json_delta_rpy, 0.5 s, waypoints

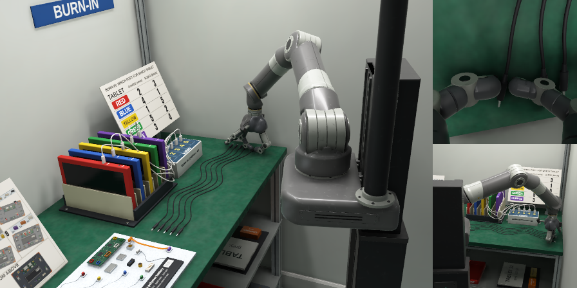R 326 -632 4, 5 -5 -100, 88 -47 7, 8, tips 0 -17 158, 30 125 157, 0 14 160, -30 125 157. Base. Camera 108 1139 854, 19 -89 -41, -98 -19 -6

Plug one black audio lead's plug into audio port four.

{"arm": {"position": {"x": -0.5, "y": -0.2, "z": -0.8}, "rotation": {"roll": 0.0, "pitch": 0.0, "yaw": 0.2}, "grip": 0.00, "thumb": {"thumb_x": 0.0, "thumb_y": 4.9, "thumb_z": 0.1}, "index": {"index_x": 0.0, "index_y": 0.1, "index_z": -0.3}, "middle": {"middle_x": 0.0, "middle_y": -5.0, "middle_z": 0.0}, "ring": {"ring_x": 0.0, "ring_y": 0.6, "ring_z": -0.6}}, "base": {"forward": 0.1, "left": 0.0, "turn_left": 0.0}}
